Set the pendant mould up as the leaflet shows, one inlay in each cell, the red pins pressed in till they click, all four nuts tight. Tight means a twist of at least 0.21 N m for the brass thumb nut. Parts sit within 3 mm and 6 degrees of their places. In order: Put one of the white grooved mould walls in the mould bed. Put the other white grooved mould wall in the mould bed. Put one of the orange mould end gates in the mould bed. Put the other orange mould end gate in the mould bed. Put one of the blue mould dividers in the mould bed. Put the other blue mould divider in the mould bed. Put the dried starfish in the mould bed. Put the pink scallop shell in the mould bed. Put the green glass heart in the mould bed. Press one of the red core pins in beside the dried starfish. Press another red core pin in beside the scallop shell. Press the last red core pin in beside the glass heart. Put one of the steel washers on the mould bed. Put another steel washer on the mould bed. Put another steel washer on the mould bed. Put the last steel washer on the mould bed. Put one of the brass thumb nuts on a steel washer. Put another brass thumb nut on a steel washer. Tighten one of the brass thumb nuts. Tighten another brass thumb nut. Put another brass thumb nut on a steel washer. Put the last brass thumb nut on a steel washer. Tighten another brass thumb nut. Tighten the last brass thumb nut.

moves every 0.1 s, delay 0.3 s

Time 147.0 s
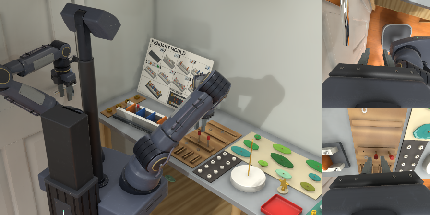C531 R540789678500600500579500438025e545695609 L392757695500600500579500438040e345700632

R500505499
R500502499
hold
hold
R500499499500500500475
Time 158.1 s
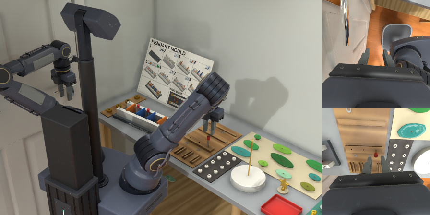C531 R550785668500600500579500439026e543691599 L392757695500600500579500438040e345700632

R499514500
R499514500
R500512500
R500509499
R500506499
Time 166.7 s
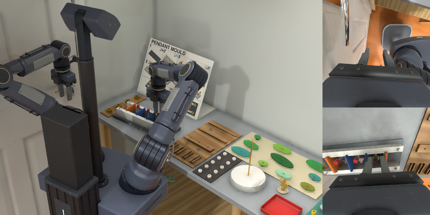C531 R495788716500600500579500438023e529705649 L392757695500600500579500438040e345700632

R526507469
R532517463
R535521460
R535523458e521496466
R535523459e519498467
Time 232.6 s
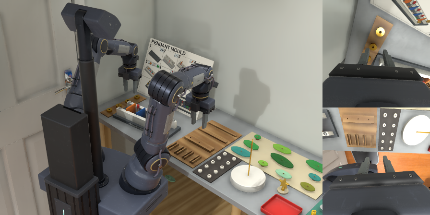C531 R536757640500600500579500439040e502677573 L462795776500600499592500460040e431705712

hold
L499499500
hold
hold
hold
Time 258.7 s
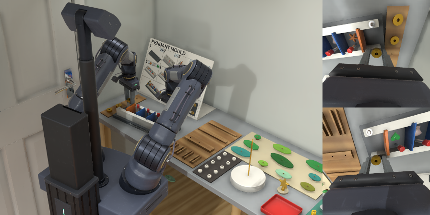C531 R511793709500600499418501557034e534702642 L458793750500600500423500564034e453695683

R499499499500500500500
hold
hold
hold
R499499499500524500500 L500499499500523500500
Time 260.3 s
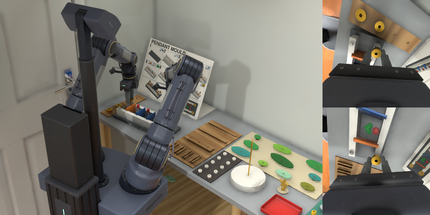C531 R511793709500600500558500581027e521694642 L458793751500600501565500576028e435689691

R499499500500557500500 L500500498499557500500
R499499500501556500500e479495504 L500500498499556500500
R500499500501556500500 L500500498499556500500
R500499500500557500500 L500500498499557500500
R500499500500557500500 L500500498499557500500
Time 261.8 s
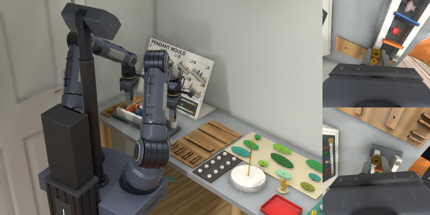C531 R511794709500600499451499413027e490691648 L458794750500600500443500418028e411692704

R500499499500557500500 L500500499500557500500
R500499499500558500500 L500499499500558500500e493506507
R499499499500553499510e470514510 L500499499500553500510
R499499499500533499507e475513508 L500499499500533500507
R499499499500512500500 L500499499500513500500
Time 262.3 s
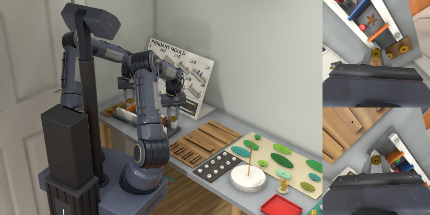C531 R511794709500600500400500500027e479694651 L458794750500600500400500509028e405695708

R501500498500502500500
hold
hold
R500499499500496500500 L500499499500496500500
R500499499500477500500 L500499499500476500500
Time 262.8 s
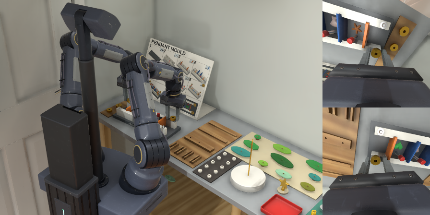C531 R511794709500600500408500539034e472697652 L458794750500600500412500547035e404696709

R501499499500456500500 L500499498500456500500
R501500498500445500500 L500499498500445500500
R500499499500444500500 L501499499500444500500
R500499499500442500500 L500499499500442500500
R501499499500442500500 L500499499500442500500
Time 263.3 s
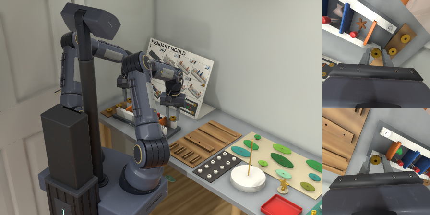C531 R511794709500600500400500497034e478694651 L458794750500600500400500506035e407695707

R500500498500444500500 L500499499500444501500
R500499499500443501500 L500499499500443501500
R500499499500444501500 L500499498500444500500
R500499499500444500500 L500500498500444500500
R500499498500444500500 L500499499500444501500
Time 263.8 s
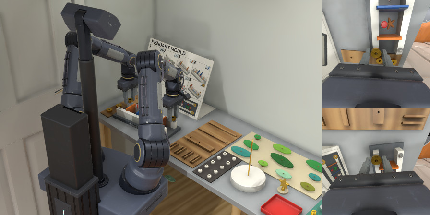C531 R511794709501600500454500411034e490691648 L458794751500600499446500416035e413692703

R500499499500444500500 L500499499500444501500
R500500499500444500500 L500499499501444500500
R500500499500444500500 L500499499501444500500e517497491
R500499499500444501500 L500499499500443500500
R500499499500444501500 L500499499500444500500
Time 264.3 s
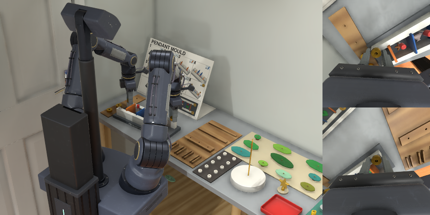C531 R511794709501600500553500415034e502690645 L458794750500600500545500411035e419690699

R500499499500444500500 L500500499500444500500
R499500498500443500500 L500499499500443500500
R500500499500444500500e515504499 L500499499500444500500
R500499499500444500500 L500499499500444500500
R500499499500442500500 L499499499500442500500
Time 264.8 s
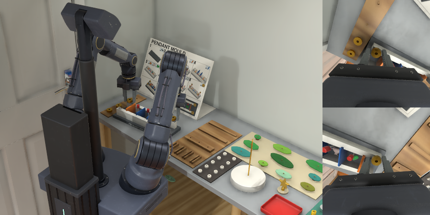C531 R511794709500600500600500504034e512691643 L458794750500600500600500495035e428689695

R500499499500442500500 L499499499500442500500
R500500499500443500500 L500500498500443500500
R499500499501443500500 L500500499501444500500e524506489
R499500499500443500500 L500499499501444500500
R500499499500443500500 L500499499500443500500
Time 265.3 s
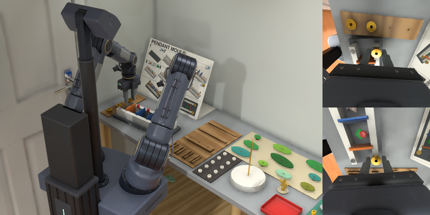C531 R511793709500600500547500588034e521694643 L458794750500600500554500584035e437690690

R500499499500444500500 L499499499500443500500
R499499499500443500500 L500499499500443500500
R499499499500443500500 L500499499500444500500
R500499499500446501484 L499500499500446500484
R500500499500466501500 L500500499500466500500
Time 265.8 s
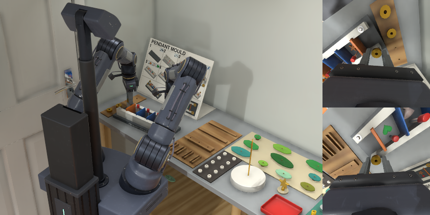C531 R511794709500600500447500585034e529699642 L458794750500600500455500589035e449693684

hold
L500499499500498500500
L500499499
hold
hold
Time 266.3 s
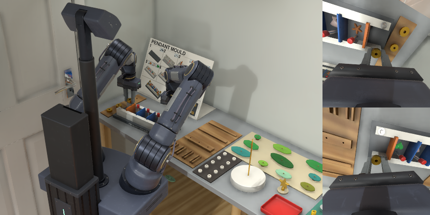C531 R511794709500600500408500539027e533701642 L458794750500600500412500547027e454696682

R499500499500523500500 L500499499500525500500
R499500499500546500500 L500499499500549500500
R499500499500555500500 L500499499500559500500
R499500499500556500500 L500499499500560500500
R499500499500556500500 L500499499500560500500
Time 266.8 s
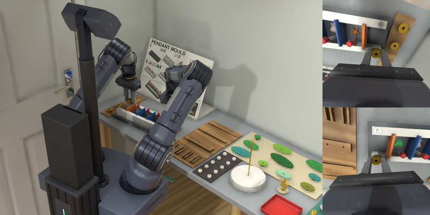C531 R511794709500600500425500566027e531700642 L458794750500600500432500573027e451694684

R499500499500556500500 L501499499500560500500
R499500499500557500500 L501499498499561499500
R499500500500556500500 L501499498499560499500
R499500500500557500500 L501499498499561500500
R499500500500557500500 L500499498499561500500
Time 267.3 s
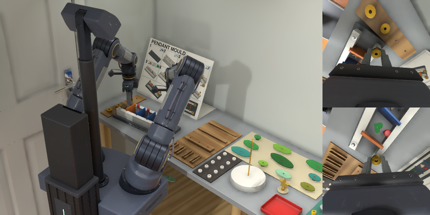C531 R511794709499600500517500598027e523695642 L458794751499600501533500595027e439690689

R499500500500557500500 L500499498499560500500
R499500500500556500500 L500499498499560500500
R499500500500555500500 L500499498499559500500
R499500500500557500500 L500499497499560500500
R499500500500556500500 L500499497499559500500e487502509
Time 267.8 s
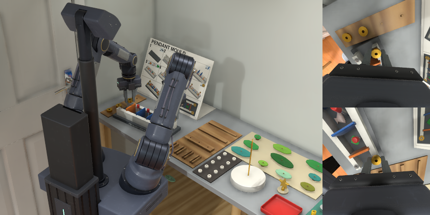C531 R511794709500600500593500536027e514692643 L458794751500600501599500515027e428689694

R500500500500556500500e478498506 L500499497499560500500
R500500500500555500500 L499499498499559500500
R500500500500556500500 L499499498499560500500
R500500500500556500500 L499499498500559501500
R500500500500556500500 L499499498500559501500
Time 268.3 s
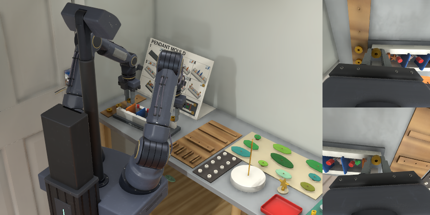C531 R511794709500600500578500437027e504690645 L458794751501600500558500419027e420690699

R500500500500556500500 L499499498500559500500
R500500500500556500500 L499499498499558500500
R500500500500557499500 L499499499500560500500
R500500499500555499500 L499499499500558500500
R500500499500557500500 L499499499500560500500
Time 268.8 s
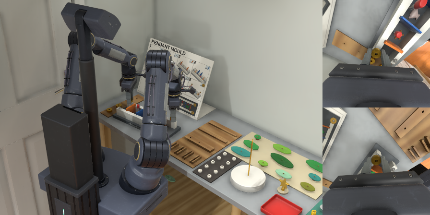C531 R511794709500600500485500401027e493690647 L458794750500600500454500411027e413692703

R500500499500556500500 L499499499500559500500
R500500499500555500500 L499499499500559500500
R500500499500554500500 L500499499500557500500
R500500499500542500500 L500499499500544500500
R500499499500531500500 L500499499500532500500
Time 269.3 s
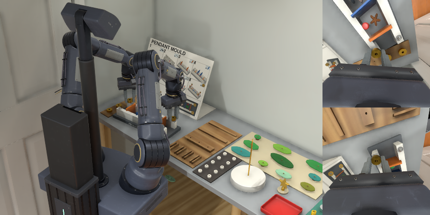C531 R511794709500600500408500461027e482693650 L458794750500600500400500499027e406695708

R499499499500526500500 L500499499500526500500
R499499499500522500500 L500499499500522500500
R499499499500514500500 L500499499500514500500
hold
hold
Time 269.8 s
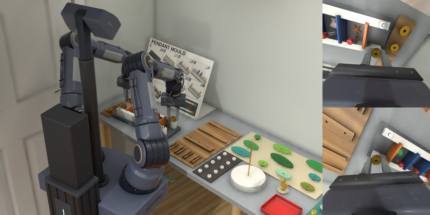C531 R511794709500600500402500519027e475695651 L458794750500600500417500556027e403697710

R499499499500501500510 L500499499500501500510
R499499499500501500508 L500499499500501500508
hold
hold
hold
hold
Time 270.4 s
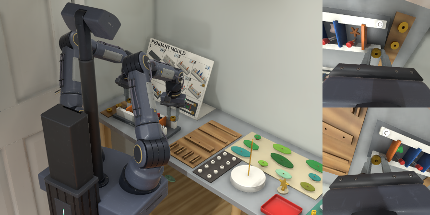C531 R511794709500600500403500524036e474696652 L458794750500600500420500559027e403697710

R501499499
R501493499 L500494499
R501486497500498500500 L500488499
R502477491500491500500 L500480498500498500500
R506471482500482500505 L499474498500494500505
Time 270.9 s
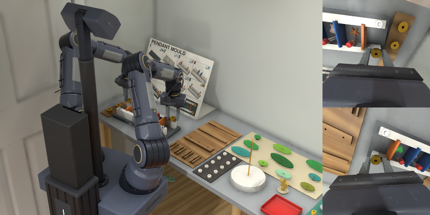C531 R511793709500600500403500525035e474695651 L458793751500600500420500560035e403697710

R511472469500467500500 L496478498501485500500
R515476457500453500500 L493485498500474500500
R517479451500445500500 L491495497500462500500
R517480451499445500500 L489503497500454500500
R518480451499445500500 L487507497500450500500
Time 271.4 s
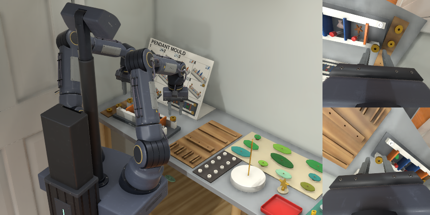C531 R515780697500600500402500478040e481684637 L456784750500600500409500541035e401693705

R518479449500443500500 L486507498500448500500
R517480450500445500500 L487507497500449501500
R517480451499445500500 L487507497500449501500
R517480451499445499500 L486508497500449500500
R517480450499444499500 L486508498500448500500
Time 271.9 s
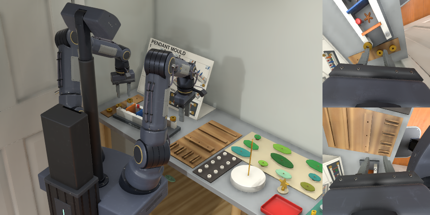C531 R526768669500600501478501402040e501674606 L449787749500600500416500445040e401690701

R517480451499446500500 L486507497500449500500e507495493
R516481455499450500500 L487507498500449500500
R512486465499461500500e523522456 L487507497500448500500
R507491477499475500500e516516473 L486508498500448501500
R503495489499488500500 L486508498500448501500
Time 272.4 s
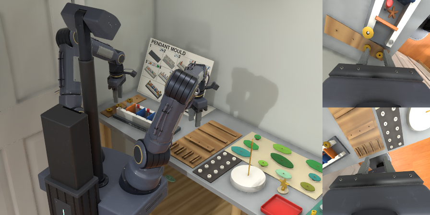C531 R534759646500600501562501422040e517681572 L443791748501600500487500401040e404687698

L486508498501448500500
L486507498501450500500
R499499499 L487506498500454500500
L491505498500466500500
L494503498500479500500
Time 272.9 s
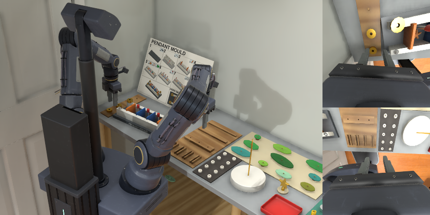C531 R536757641500600500579500439040e522685565 L435796747500600500573500431040e407686695

L497501499500490500500
L498500499500497500500
hold
hold
L499502500
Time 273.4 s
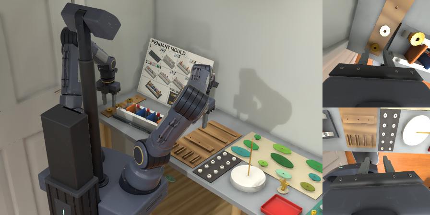C531 R536757641500600500579500438040e522685565 L433797747500600500592500462040e408685695

L499505500
L499510500
L498514500
L498515500
L499513500
L500509499
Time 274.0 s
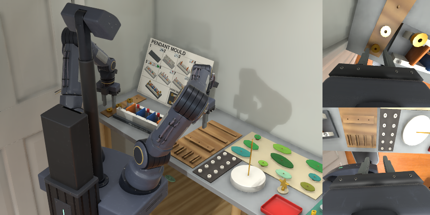C531 R536757641500600500579500438040e522685565 L432800747500600500592500462040e409687697

L500506499
hold
hold
L499499499500500500478
hold
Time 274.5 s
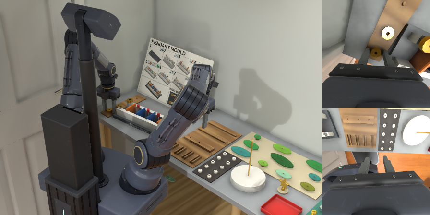C531 R536757641500600500579500438040e522685565 L432806747500600500592500461040e411689700

hold
hold
hold
hold
hold
hold
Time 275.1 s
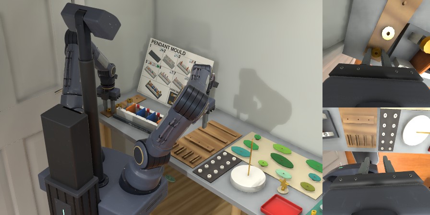C531 R536757641500600500579500438040e522685565 L432806747500600500592500461027e411689700

L500494500
L500487500
L499477499
L500469498
L507467494500501500500
L516472487500502500500
L528481477500503500500
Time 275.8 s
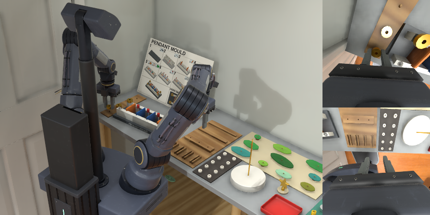C531 R536757641500600500579500438040e522685565 L432797747500600500592500462027e408685695

L539489468500504500500
L546493463500505500500
L548495461500506500500
L548495461499506500500
L548495461499505499500
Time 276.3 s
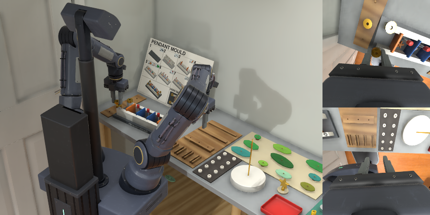C531 R536757641500600500579500438040e522685565 L449788734500600501590500456027e410681687

L548495461500505499500
L547495461500506500500
L547495461500506500500
L548495461500505499500
L546495463500505499500
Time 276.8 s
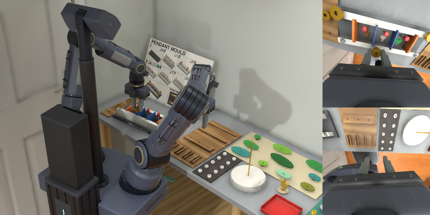C531 R536757641500600500579500438040e522685565 L475786714500600500585501447027e421680682

L542495466500505500500
L532496473500504500500
L520498483
L509498492499501499500
hold
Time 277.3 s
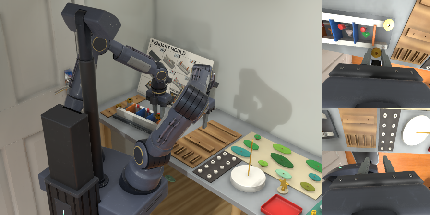C531 R536757640500600500579500438040e522685565 L499784695499600501579501439027e435683677

hold
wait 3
L498500500
hold
L498499501
hold
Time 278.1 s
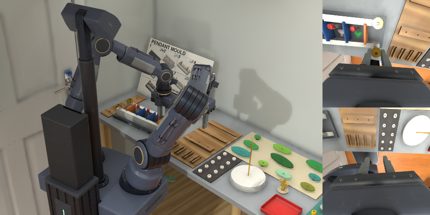C531 R536757641500600500579500438040e522685565 L500784694500600500579500439027e437683676

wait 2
L499500499
hold
L498502499
L498503499
L498504500
